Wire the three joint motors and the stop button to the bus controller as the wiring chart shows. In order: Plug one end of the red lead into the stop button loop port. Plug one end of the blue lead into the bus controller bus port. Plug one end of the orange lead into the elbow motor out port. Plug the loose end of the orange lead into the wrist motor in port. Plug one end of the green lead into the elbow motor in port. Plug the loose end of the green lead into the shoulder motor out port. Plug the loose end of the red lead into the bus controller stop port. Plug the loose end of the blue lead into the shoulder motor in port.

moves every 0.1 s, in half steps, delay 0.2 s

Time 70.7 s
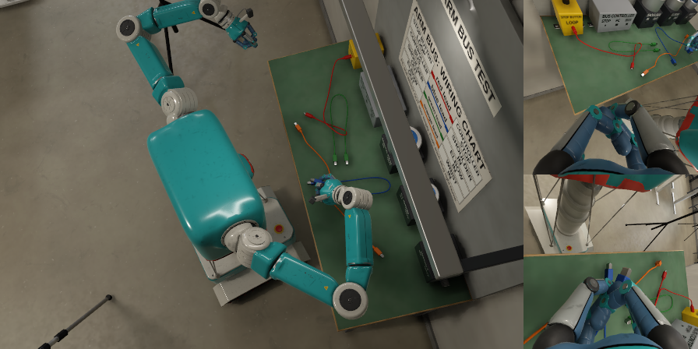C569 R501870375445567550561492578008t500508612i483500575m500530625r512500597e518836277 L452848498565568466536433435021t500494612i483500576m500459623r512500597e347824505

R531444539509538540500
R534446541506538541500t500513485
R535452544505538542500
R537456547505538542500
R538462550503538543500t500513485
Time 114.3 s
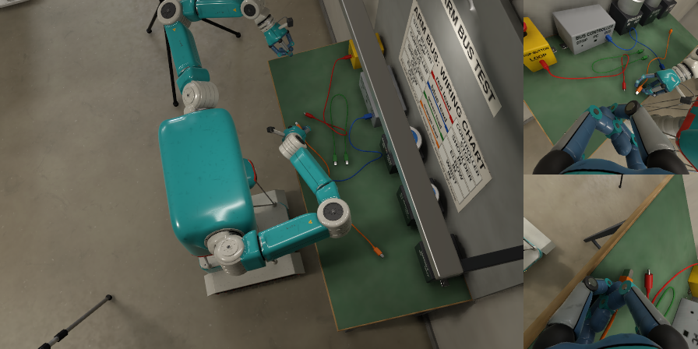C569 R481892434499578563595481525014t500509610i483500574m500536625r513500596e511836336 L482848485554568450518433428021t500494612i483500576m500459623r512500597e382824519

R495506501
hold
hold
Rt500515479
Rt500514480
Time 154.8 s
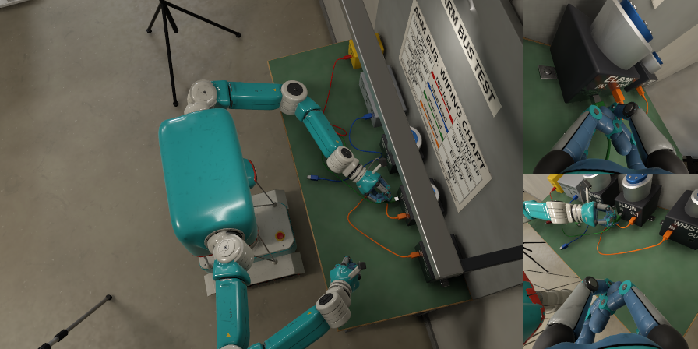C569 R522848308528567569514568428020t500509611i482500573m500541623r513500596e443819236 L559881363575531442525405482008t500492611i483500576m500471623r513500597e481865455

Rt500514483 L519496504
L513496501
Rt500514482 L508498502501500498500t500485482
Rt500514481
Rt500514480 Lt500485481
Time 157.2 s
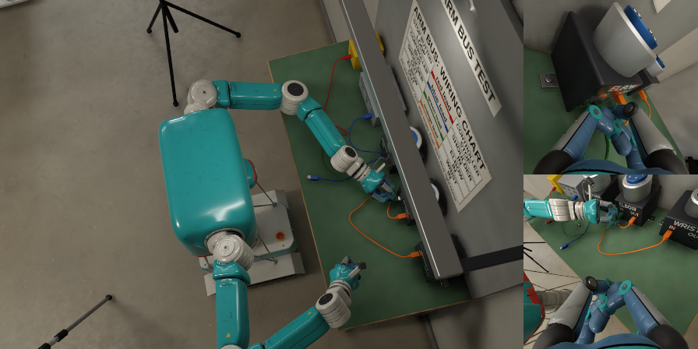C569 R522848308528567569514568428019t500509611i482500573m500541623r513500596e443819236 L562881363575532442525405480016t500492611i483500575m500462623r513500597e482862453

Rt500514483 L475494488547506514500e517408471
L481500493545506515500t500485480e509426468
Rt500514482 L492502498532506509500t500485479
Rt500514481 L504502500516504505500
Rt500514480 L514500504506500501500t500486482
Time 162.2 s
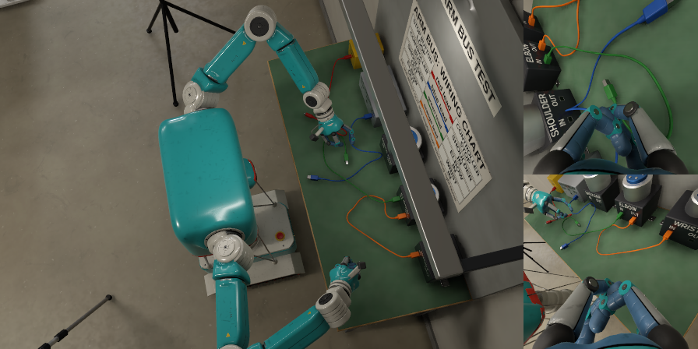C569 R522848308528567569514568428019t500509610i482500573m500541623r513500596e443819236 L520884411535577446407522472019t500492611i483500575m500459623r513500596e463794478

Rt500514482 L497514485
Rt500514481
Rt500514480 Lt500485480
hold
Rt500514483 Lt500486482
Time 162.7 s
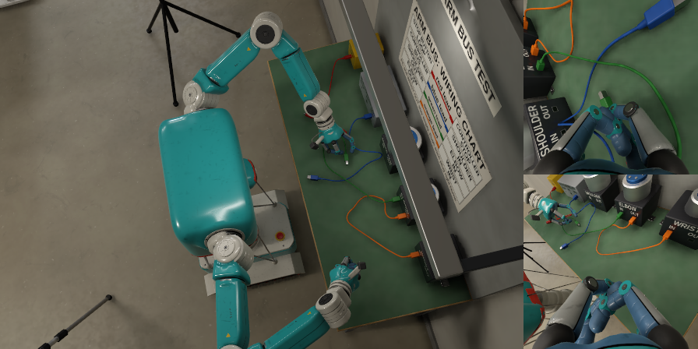C569 R522848308528567569514568428019t500509610i482500573m500541623r513500596e443819236 L520887407534577446406522473019t500491611i483500575m500459623r513500596e466796475

hold
Rt500514482 L499504497
Rt500514481 L500516493t500486480
Rt500514480 L500524493t500485479
L499526497
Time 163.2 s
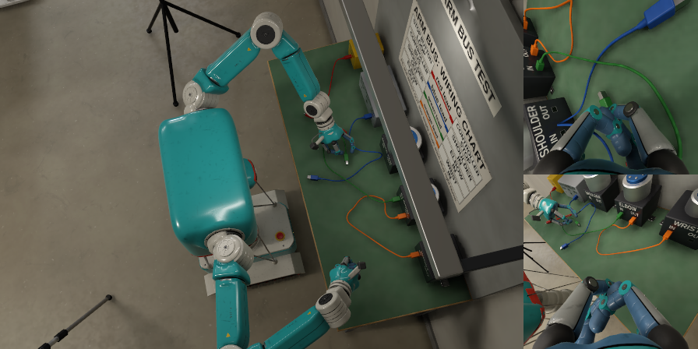C569 R522848308528567569514568428019t500509611i482500573m500541623r513500596e443819236 L520889407534577446406522473019t500492611i483500575m500459623r513500596e467797474

Rt500513483 L498518499501502498500t500486482
L498508499
Rt500514482 L498500499500500500500
Rt500514481 Lt500485480
Rt500514480 Lt500487484m500501500
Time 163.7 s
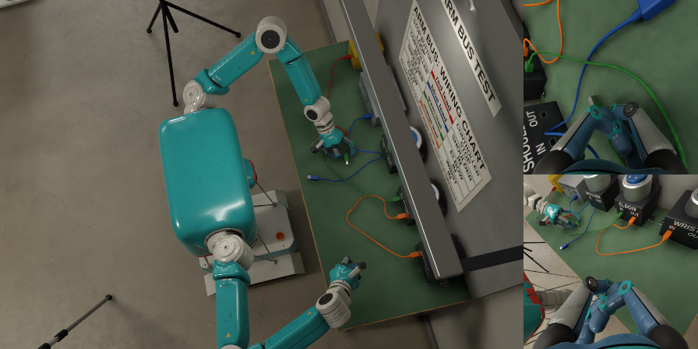C569 R522848307528567569514568428019t500509611i482500573m500541623r513500596e443819236 L520894406534577446406523473019t500492611i483500575m500459623r513500596e469799473

L500496500t500489487m500508501
Rt500513483 Lt500486482m500506502
Lm500515497
Rt500514482 Lt500485480m500515496
Rt500514481 Lt500485479m500515496
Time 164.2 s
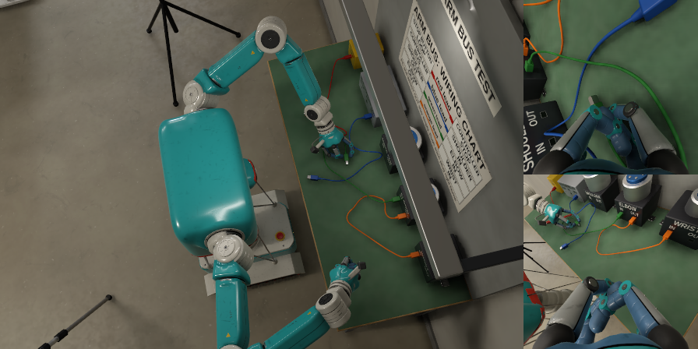C569 R522848308528567569514568428019t500509611i482500573m500541623r513500596e443819236 L520894406534577446406522473012t500492612i483500575m500467624r513500597e469799473

Rt500514480 Lt500485480m500514495
Lt500486482
Rt500514483
Lt500485481
Rt500514482 Lt500485480
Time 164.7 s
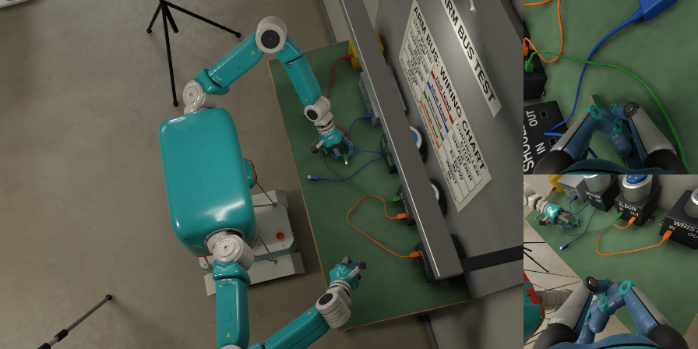C569 R522848308528567569514568428019t500509611i482500573m500541623r513500596e443819236 L520894406534577446406522473008t500492612i483500575m500471622r513500597e469799473

Rt500514481
Rt500514480 Lt500486482
hold
Rt500513483 L498494499
L498490499t500485481
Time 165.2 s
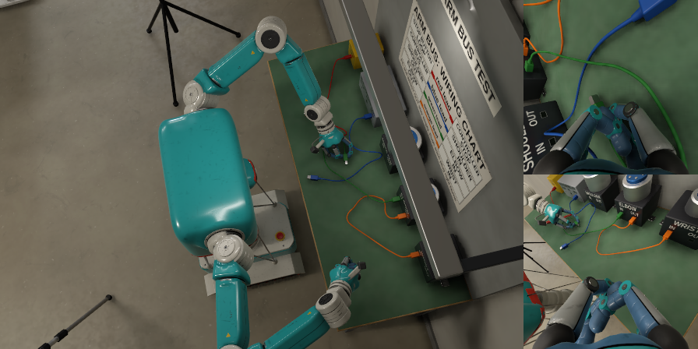C569 R522848308528567569514568428019t500509610i482500573m500541623r513500596e443819236 L520894406534577446406522473008t500492612i483500575m500471622r513500597e469799473

Rt500514482 L497480498t500485480
Rt500514481 L496468495497498501500
Rt500514480 L497462489493492505500t500486483
L500460484484484512500
Rt500513483 L502460480475476520500
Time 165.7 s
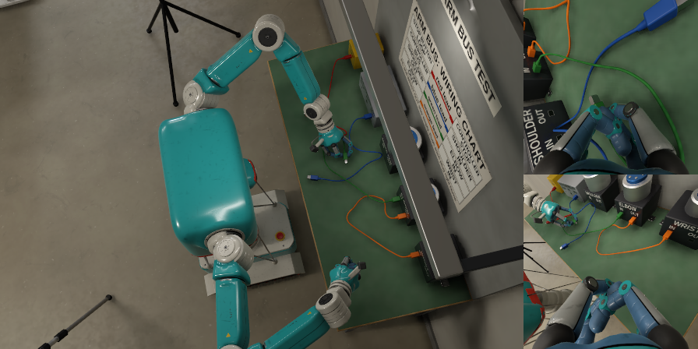C569 R522848307528567569514568428019t500509611i482500573m500541623r513500596e443819236 L520889405534576445407521472008t500492611i483500575m500471622r513500597e468797473

L503462479467468525500t500485481
Rt500514482 L506466474463464527500
Rt500514481 L508470470461462528500
Rt500514480 L513472470461462528500t500486483
L517476471462464529500
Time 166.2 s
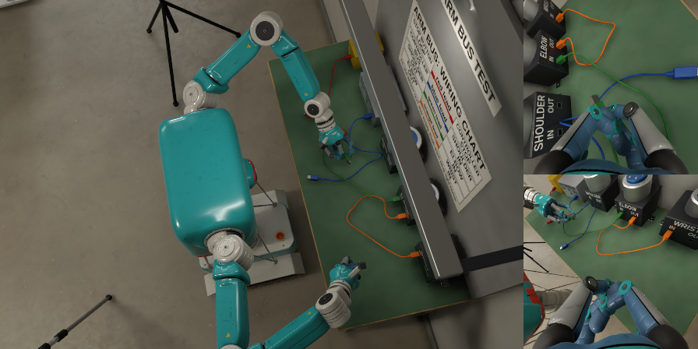C569 R522848307528567569514568428019t500509611i482500573m500541623r513500596e443819236 L522879398536566434419487443008t500492611i483500575m500470622r513500597e466799479

Rt500514483 L523480469463464527500
L525484468462462526500t500485482
Rt500514482 L530490473461462528500t500485481
Rt500514481 L533496480462462529500
Rt500514480 L537500484463464527500t500486483
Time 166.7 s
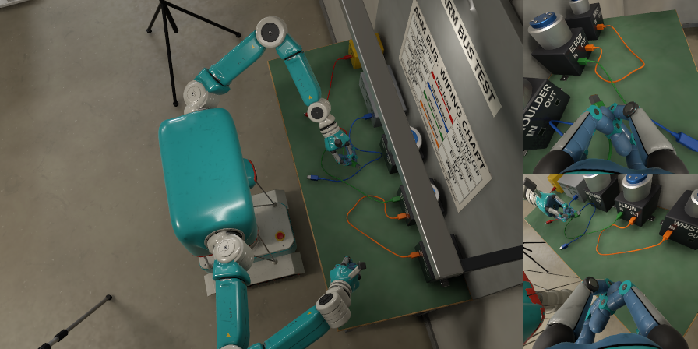C569 R522848307528567569514568428019t500509612i482500573m500541623r513500596e443819236 L528874390545551427451446431008t500492612i483500575m500471622r513500597e470808480

L538504490462464526500
Rt500513483 L538510494462462526500
L538514502463462527500t500486482e514570508
Rt500514482 L536514505462462529500t500485481
Rt500514481 L535516511462462529500
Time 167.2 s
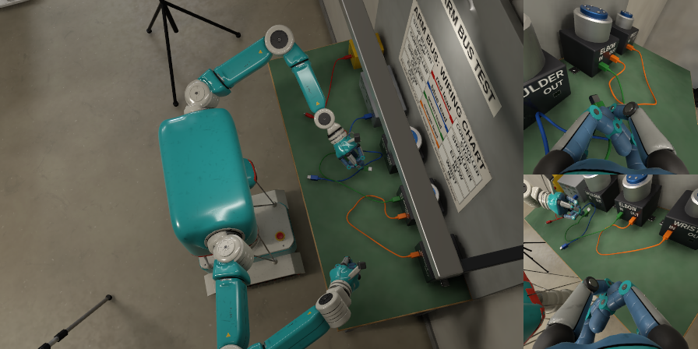C569 R522848308528567569514568428019t500509611i482500573m500541623r513500596e443819236 L539876388559540430492416446008t500492612i483500575m500471622r513500597e475824482

Rt500514480 L531514514464466525500t500486483
L526516515469470521500
Rt500513483 L520512514478478515500
L512506512489488507500t500486482
Rt500514482 L506500506496496502500t500485481
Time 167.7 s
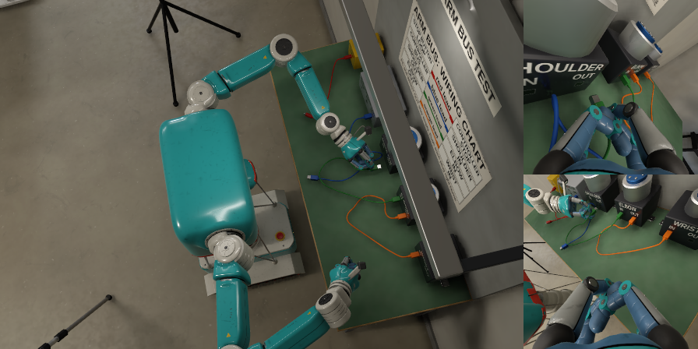C569 R522848308528567569514568428019t500509610i482500573m500541623r513500596e443820236 L548881392570535438524406475008t500492612i483500575m500471622r513500597e476839484

Rt500514481
Rt500514480 L498498499500500500500t500486483
hold
Rt500514483
Lt500486482
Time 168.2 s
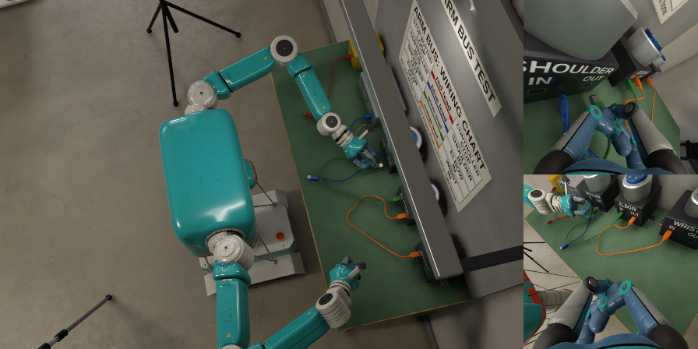C569 R522848308528567569514568428019t500509610i482500573m500541623r513500596e443820236 L549881393571534439526406477008t500492612i483500575m500471622r513500597e476840484

Rt500514482 Lt500485481
Rt500514481
Rt500514480 Lt500486483
Re498486499
Rt500513483 L506498501499498502500
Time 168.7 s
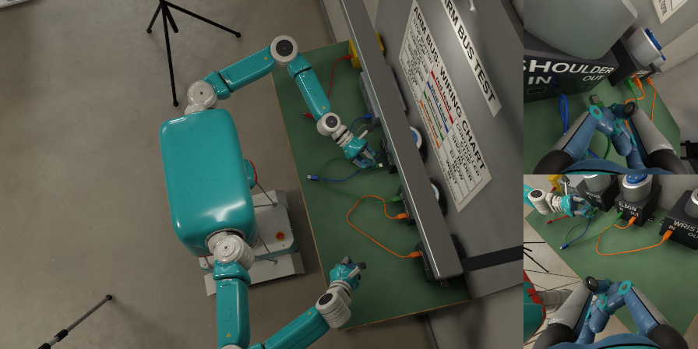C569 R522848308528567569514568428019t500509610i482500573m500541623r513500596e443820236 L549881393571534439526406477008t500492612i483500575m500471622r513500597e476840484

L512498503501498503500t500486482
R498500499t500514482 L516502505502498504500t500485481
Rt500514481 L516494505501498503500
Rt500514480 L508496502501498503500t500486483
hold
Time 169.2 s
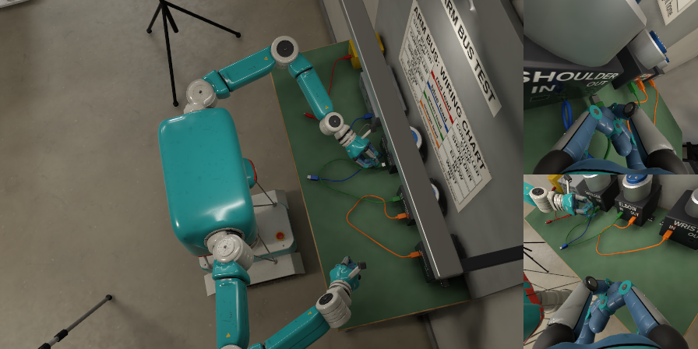C569 R522848307528567569514568428019t500509611i482500573m500541623r513500596e443818236 L552882393571536440528407477008t500492611i483500575m500470622r513500597e476837482

Rt500513483 L500496500
Lt500486482
Rt500514482 Lt500485481
Rt500514481
Rt500514480 Lt500486483
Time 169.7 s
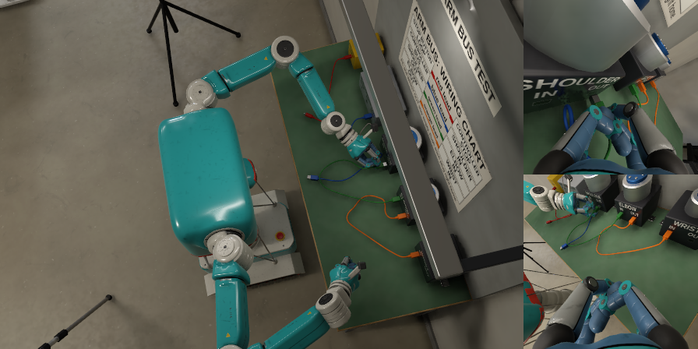C569 R522848307528567569514568428019t500509611i482500573m500541623r513500596e443818236 L552882394571537440529407477008t500492611i483500575m500471622r513500597e477837482

hold
Rt500514483
Lt500486482
Rt500514482 Lt500485481
Rt500514481
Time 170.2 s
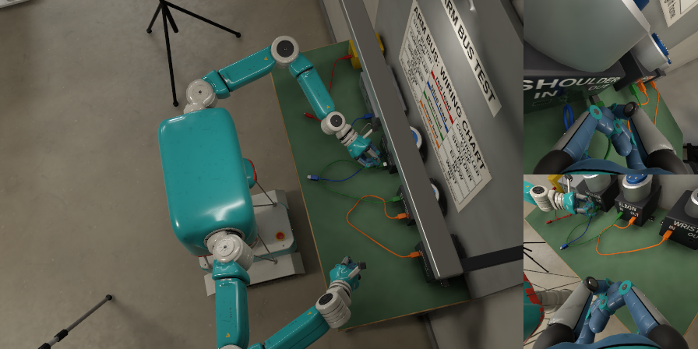C569 R522848307528567569514568428019t500509611i482500573m500541623r513500596e443818236 L552882394571537440529407477008t500492612i483500575m500471622r513500597e476837482

Rt500514480 Lt500486483
L498498499498500499500
Rt500513483 L498498499498500496500
L502500501496500495500t500486482
Rt500514482 L511498504t500485481
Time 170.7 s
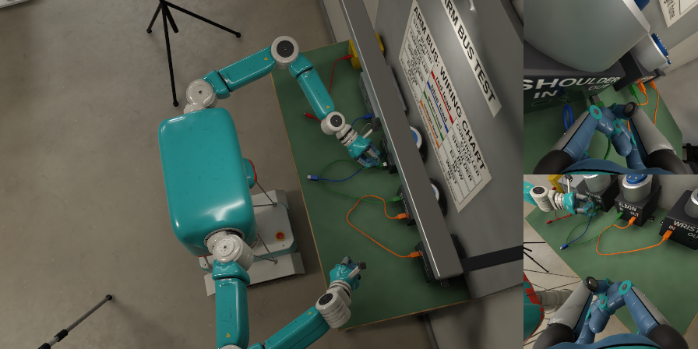C569 R522848307528567569514568428019t500509610i482500573m500541623r513500596e443818236 L553882394571536440529407478008t500492612i483500575m500471622r513500597e476837482

Rt500514481 L519496504
Rt500514480 L515496502t500486483
hold
Rt500513483 L505498503
Lt500486482
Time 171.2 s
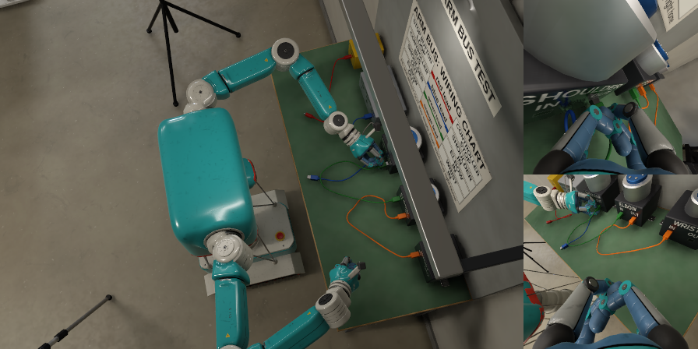C569 R522848307528567569514568428019t500509610i482500573m500541623r513500596e443818236 L555882394572534439527406479008t500492611i483500575m500470622r513500597e477840482

Rt500514482 Lt500485481
Rt500514481
Rt500514480 Lt500486483
Lm500496499
Rt500514483 Lm500492499
Lt500486482m500491499
